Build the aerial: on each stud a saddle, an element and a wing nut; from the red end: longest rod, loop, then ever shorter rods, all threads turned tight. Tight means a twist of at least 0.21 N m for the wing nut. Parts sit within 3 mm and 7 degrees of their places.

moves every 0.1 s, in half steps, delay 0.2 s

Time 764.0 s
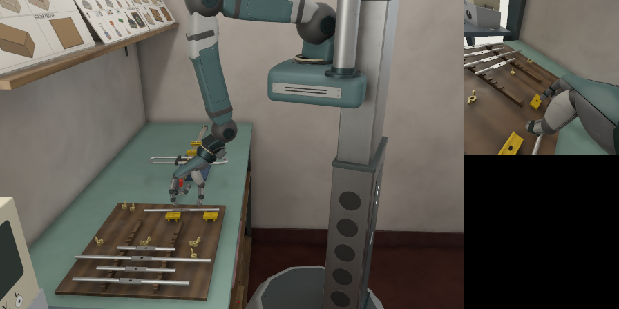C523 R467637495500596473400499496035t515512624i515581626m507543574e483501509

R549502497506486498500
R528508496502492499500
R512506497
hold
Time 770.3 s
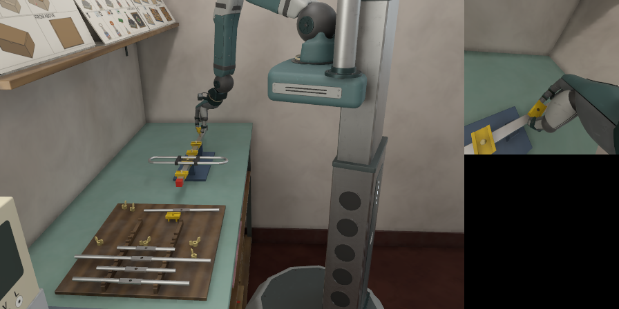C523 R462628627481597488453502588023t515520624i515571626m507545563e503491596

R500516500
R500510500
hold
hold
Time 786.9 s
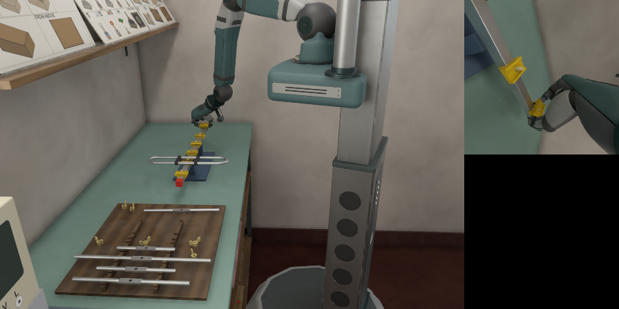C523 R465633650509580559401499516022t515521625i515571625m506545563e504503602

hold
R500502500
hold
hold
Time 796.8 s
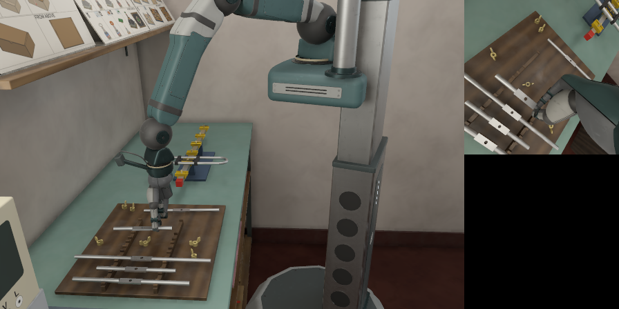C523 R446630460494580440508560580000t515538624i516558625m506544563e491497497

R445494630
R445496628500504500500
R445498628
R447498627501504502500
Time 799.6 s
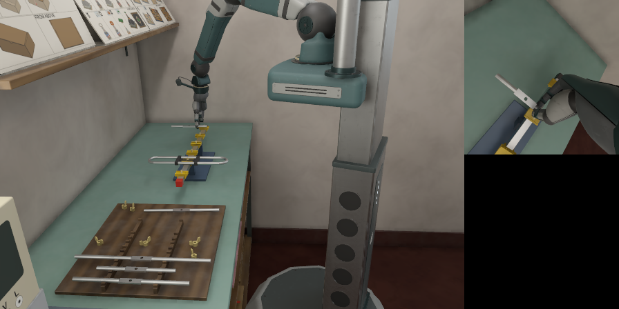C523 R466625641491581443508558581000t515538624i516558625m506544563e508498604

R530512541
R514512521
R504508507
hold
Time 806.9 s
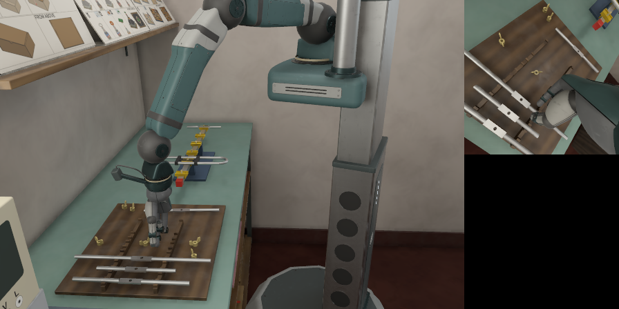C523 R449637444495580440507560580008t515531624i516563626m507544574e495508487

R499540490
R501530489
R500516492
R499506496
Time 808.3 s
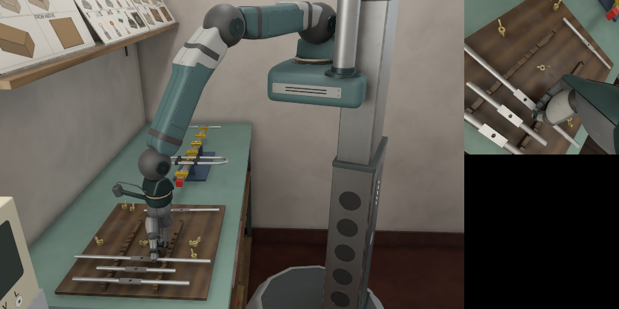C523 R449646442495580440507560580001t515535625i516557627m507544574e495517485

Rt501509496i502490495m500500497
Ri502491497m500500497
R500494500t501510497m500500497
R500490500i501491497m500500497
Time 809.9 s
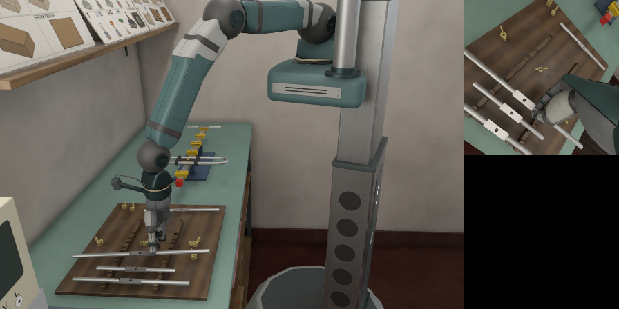C523 R449638443495580440507560580000t515535624i516555625m507544563e495510486

R516472610499494502500
R518484632499494502500
R519486634
R519486634500498500500
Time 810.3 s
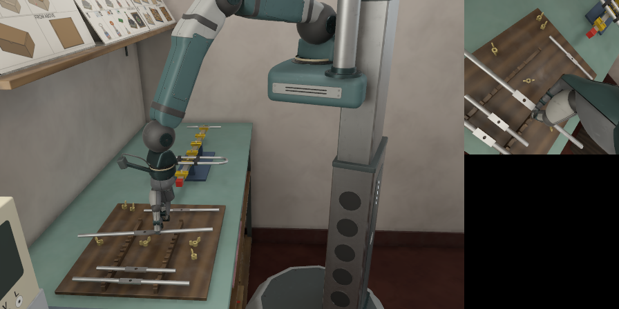C523 R452632463496579439503561579000t515535624i516555625m507544563e492495495

R518486632501498502500
R519488634
R519488634501502502500
R519488634501504502500
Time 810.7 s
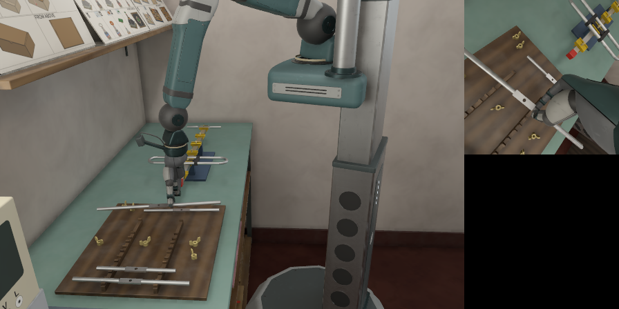C523 R455629487496579439501561579000t516535624i516555625m507544563e488487510

R521488633501506502500
R521490633501508502500
R519494628501510502500
R516498608501510502500
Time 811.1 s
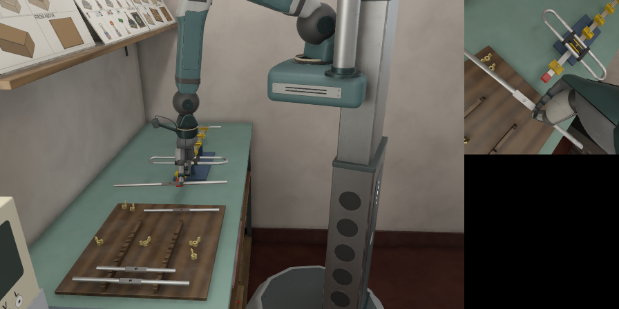C523 R460627514492579439503561579000t516535624i516555625m507544563e485482529

R511502584501508502500
R508506552
R503510526500502500500
hold
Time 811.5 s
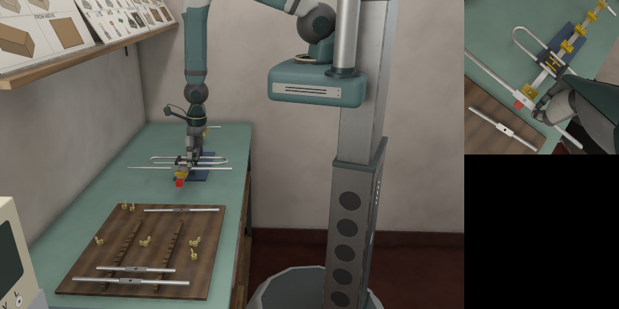C523 R463627535488579440507561579000t516535624i516555625m507544563e485481542

hold
hold
R500504500501502502500
R500508500
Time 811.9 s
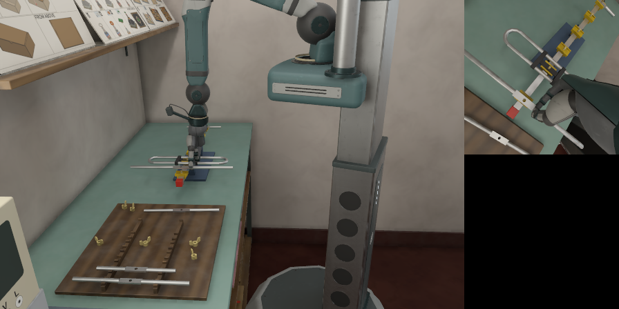C523 R463628536488579441507560579000t516535624i516555625m507544563e484482543

R500512500501500502500
R500514500
R502514501
R501512502
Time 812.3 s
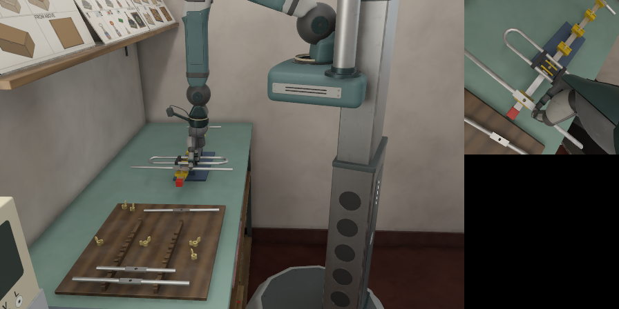C523 R463630536486579441507561579000t516535624i516555625m507544563e483484543

R501508502
R501506502
R500504500
R499504496
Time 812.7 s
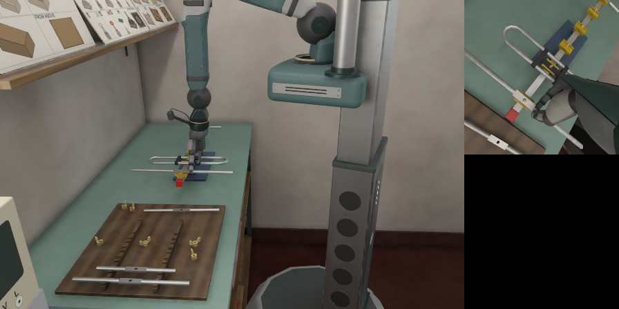C523 R463632536486579441507561579000t516535624i516555625m507544563e482486544

hold
R500502500
hold
R501500502
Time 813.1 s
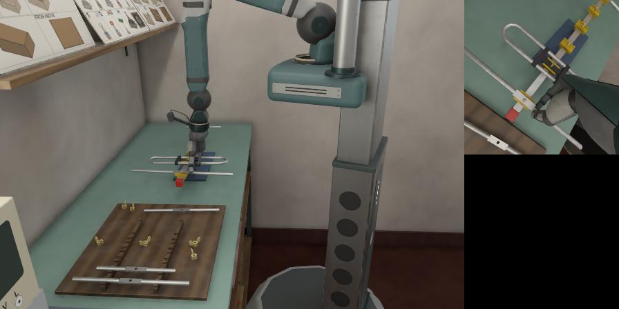C523 R463633536486579441507561579000t516535624i516555625m507544563e482486543

hold
hold
Rt501505499i501496499
Rt499500500i500499500
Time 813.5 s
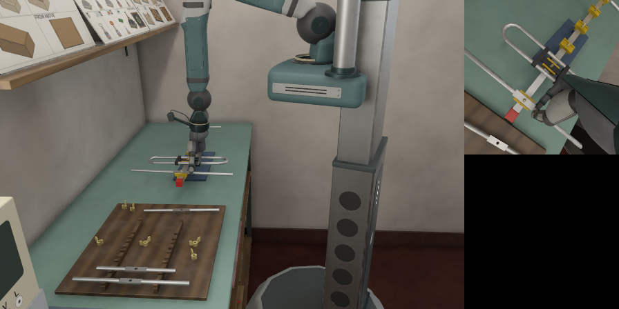C523 R463633536486579441507561579000t516535624i516555625m507544563e482486543

Rt500498500i500502500
Rt500496500i499504500
Rt500495500i499507500m500500502
Ri499506500m500498504
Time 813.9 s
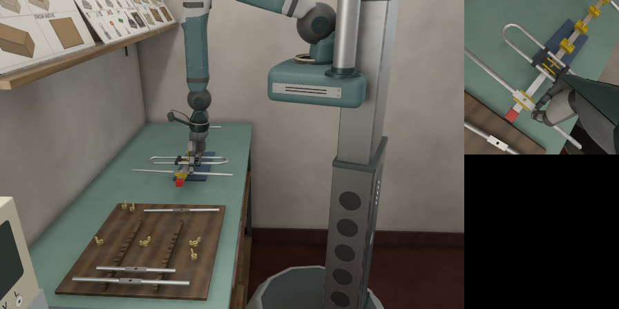C523 R463633536486579441507561579003t515533624i516557626m507544563e482486543

Rt500499500m500499507
Rm500500504
R501494504m500500503
R503482512m500500502
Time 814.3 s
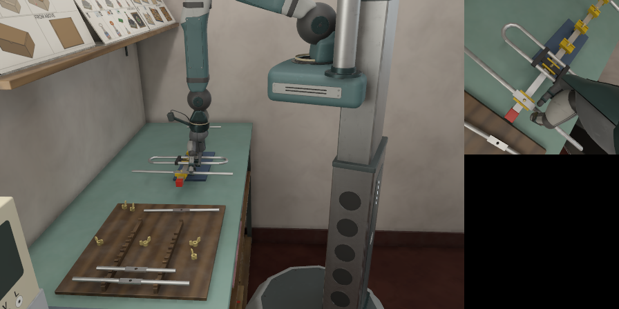C523 R463633536486579441507561579008t515530624i515564626m507543569e482486543

R501468504m500499503
R498460480500498500500m499500502
R492462442500494500500m499500502
R486476404499490498500
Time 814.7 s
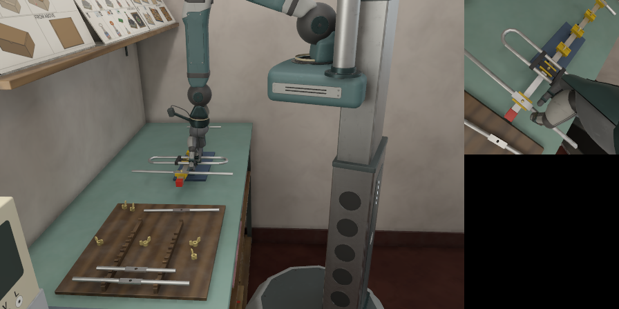C523 R463627536486579440506561579008t515530624i515564626m507542572e485481543

R481488383499490496500m500501502
R481496372499490496500
R483498372499492496500m500501501
R483498374499494498500
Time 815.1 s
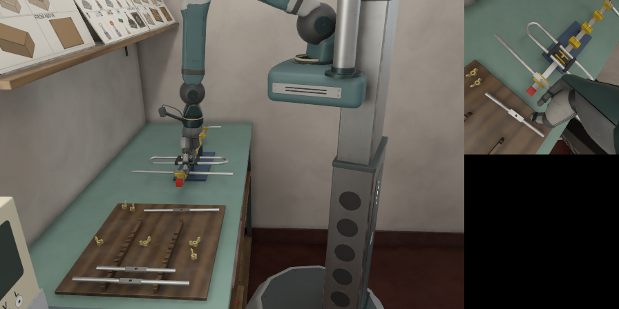C523 R460624514492579439502561579008t515530624i515564626m506543574e487479527

R481498374499494498500
R481500372499496498500
R481500372499498498500
R483500374499500498500
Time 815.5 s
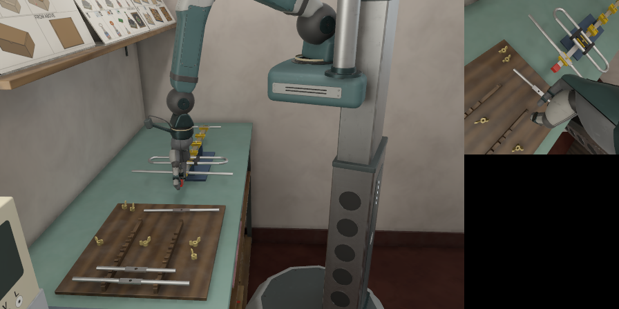C523 R455624485496579439500561579008t515530624i515564626m506543574e490482510

R483502374501502498500
R483504374501504498500
R484508376501504498500
R484514376500506500500
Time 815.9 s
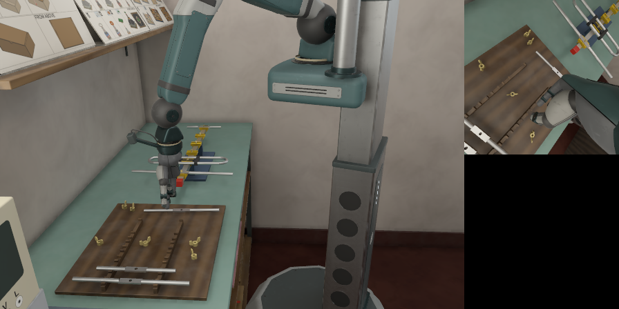C523 R452624462497580439503561579008t515530624i515564626m506543574e494489496

R484526386500506500500
R486538404500506500500
R490546434500504500500
R495546468
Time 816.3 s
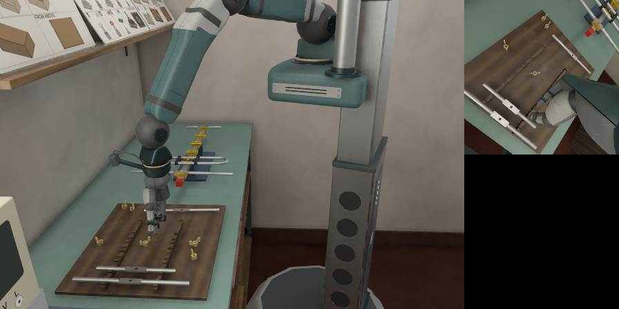C523 R448629439495580440507560580008t515530624i515564626m506543574e497504485

R500534492
R500516500
hold
hold
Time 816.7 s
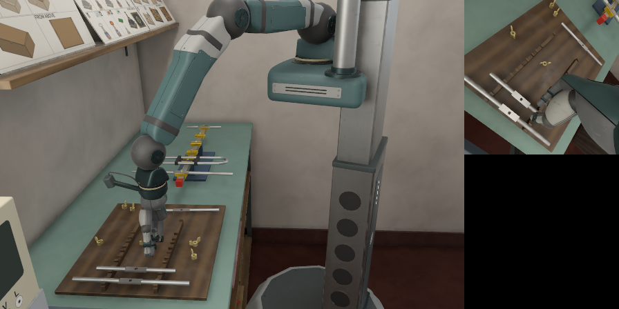C523 R448636434495580440507560580008t515530624i515564626m506543574e497513483

R501500502
hold
R501502502
R499510502
R499518502
R500530500
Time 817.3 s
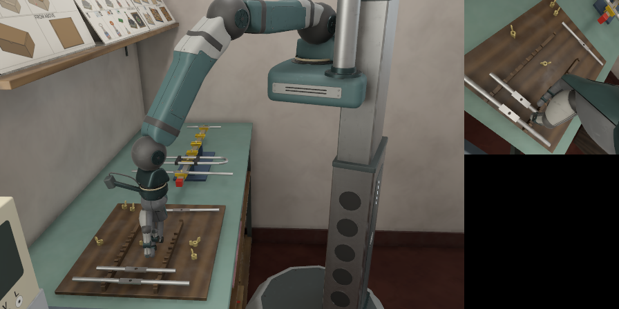C523 R448638434495580440507560580008t515530624i515564626m506543574e497513483

R499536496
R500534492
R499526490
R500516492
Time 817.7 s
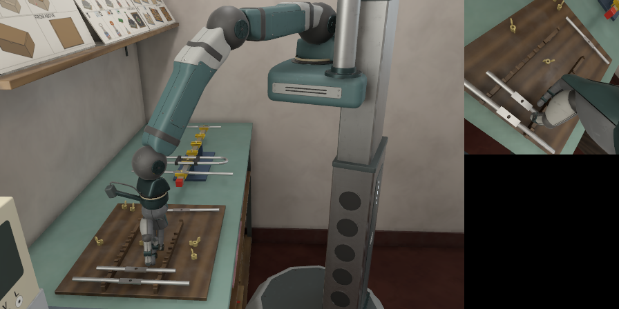C523 R447644434495580440507560580008t515530624i515564626m506543574e497520483

R501510496
hold
hold
hold
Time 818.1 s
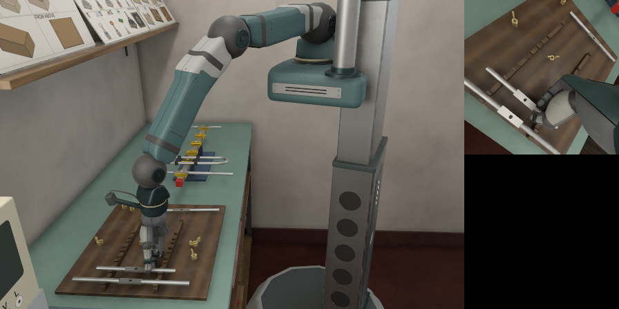C523 R447646432495580440507560580008t515530624i515564626m506543574e497523482

Rt500505500i501494500
hold
Rt500505500i501494500
Rt500505500i501494500
R500500500t499500500i500495500
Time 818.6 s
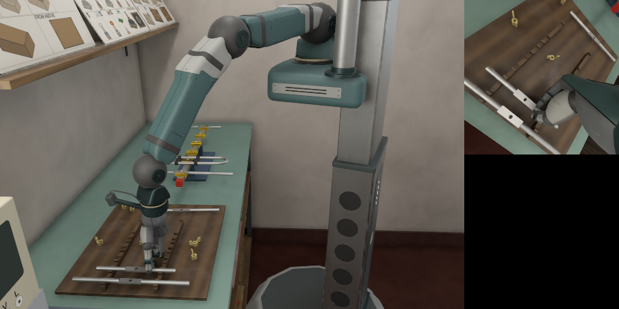C523 R447646432495580440507560580001t515535625i516558626m506543574e497523482

Rt500503499i500495498
Rt501508497i501492496m500500497
Rt501510497
R500496500t501511497i501492497m500500497
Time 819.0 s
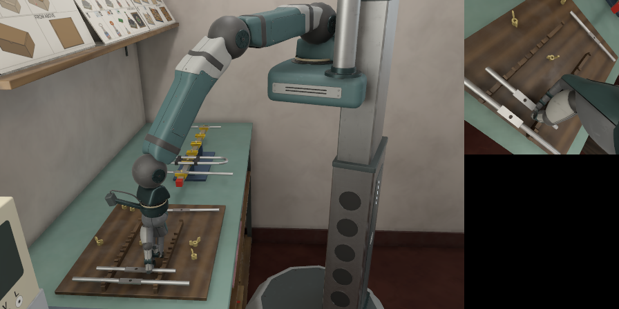C523 R447646432495580440507560580000t515535624i516556625m506543573e497523482

R500492500t501510497m500500497
R500488500i502491497m500500497
R500484500t501508497m500500497
R500486500
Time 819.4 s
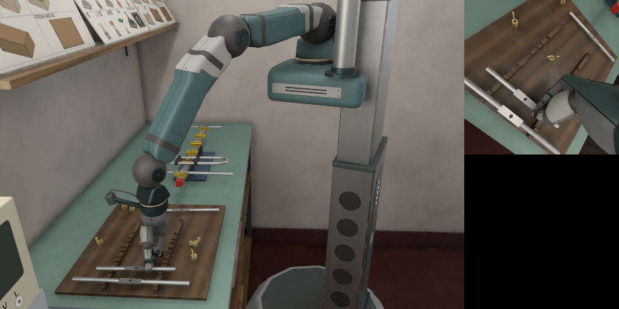C523 R447645432495580440507560580000t515536624i516557626m506544569e497522482

Ri501490497m500500497
hold
Rm500500497
hold
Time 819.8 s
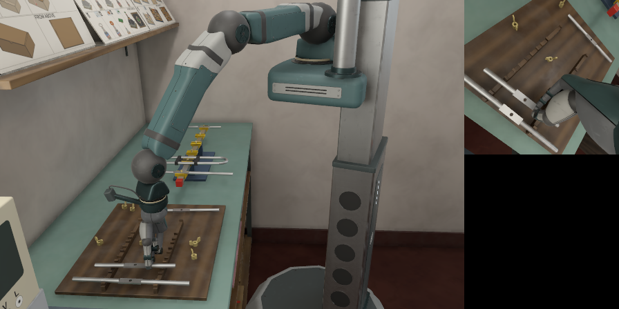C523 R447643432495580440507560580000t515536624i516556626m506544566e497521482

R500492500t501509498m500501498
R500482500
R500462500
R501440502
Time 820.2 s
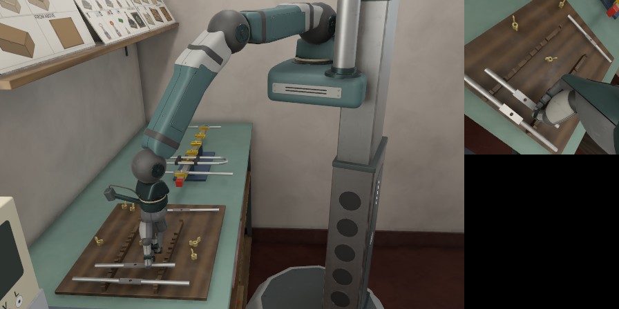C523 R447641432495580440507560580000t515536624i516556626m506545564e497519482

R503428524500498500500
R508434564500494500500
R510452601500492500500
R512472623502490499500
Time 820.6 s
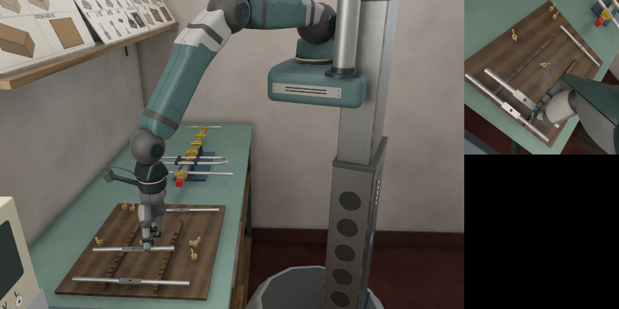C523 R448628440496580440505561579000t515536624i516556626m506545564e497504485

R514488631501490498500
R514494631502492499500
R514498631500494500500
R515500633500494500500
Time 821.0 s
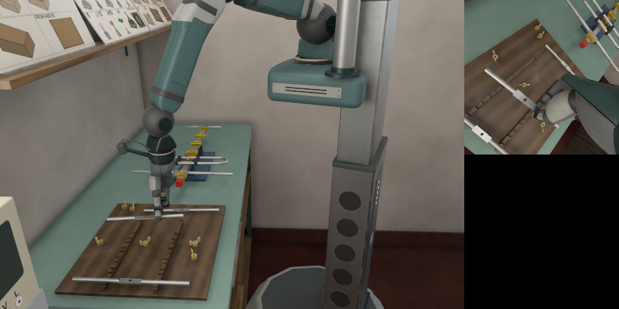C523 R451625467499580440500560580000t515536624i516556626m506545564e493490497

R514500631
R514500631
R514500631
R514500631
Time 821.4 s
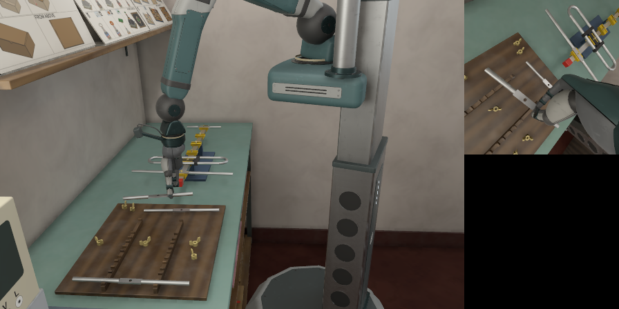C523 R454625491501580440498560580000t515536624i516556626m506545564e489484512

R517500632500504500500
R517500632500506500500
R514500631500506500500
R514500631500506500500
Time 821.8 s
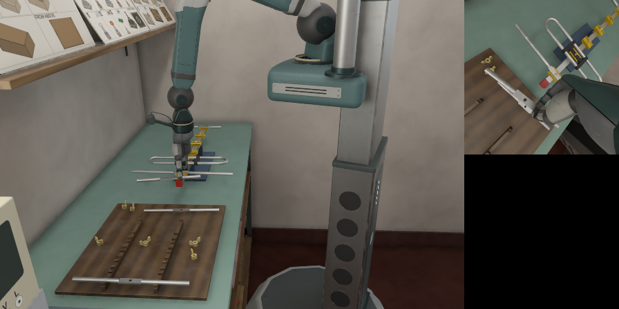C523 R458625518499580440500560580000t515536624i516556626m506545564e486481530

R514500631500508500500
R516500631500510500500
R516500631500510500500
R514500631500508500500
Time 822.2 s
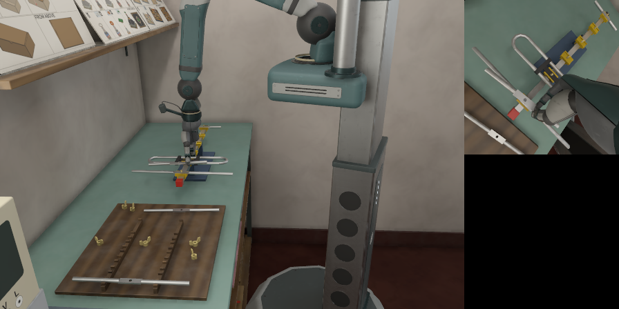C523 R461625545496580440504560580000t515536624i516556626m506545564e486480550

R515502633500508500500
R515502633500506500500
R514500631500506500500
R514500631
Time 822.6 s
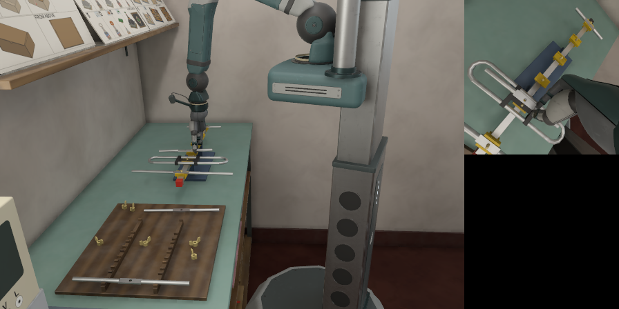C523 R465625575493580440509560579000t515536624i516556626m506545564e491481570

R512500632501502502500
R513502634
R514502631
R514504629500498500500
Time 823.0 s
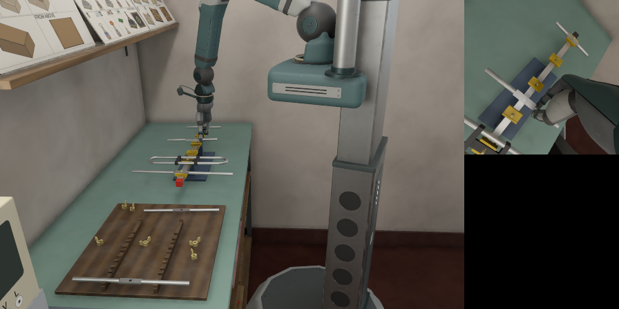C523 R468625602492580441510560580000t515536624i516556626m506545564e499484587

R512506615501496502500
R510508595502496501500
R508510564502496501500
R503510534
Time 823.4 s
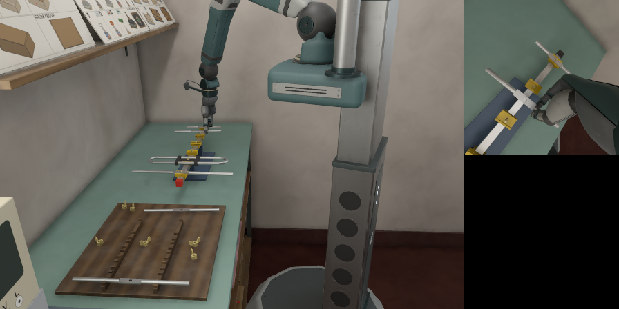C523 R471627624493580441508560580000t515536624i516556626m506545564e506490598

R500508515
R499506504500500500500
R500502500
hold
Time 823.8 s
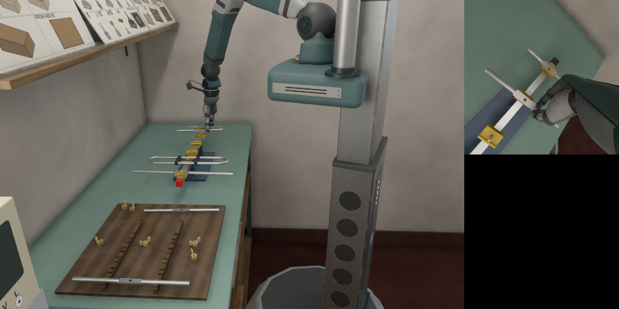C523 R471628627494580441507559580000t515536624i516556626m506545564e507493600

hold
R499504498502498501500
R499508498503498503500
R499512498
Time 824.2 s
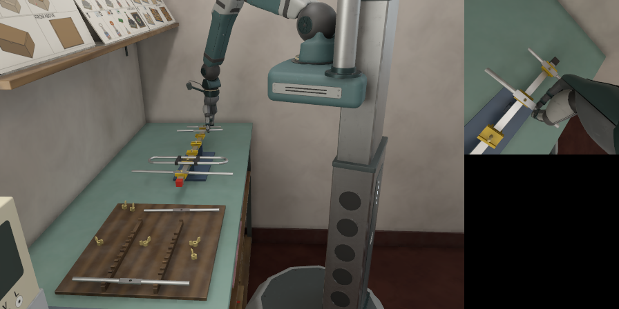C523 R471629627493581442506559581000t515536624i516556626m506545564e506493600

R500512500
R500512500
R501512502
R501510502
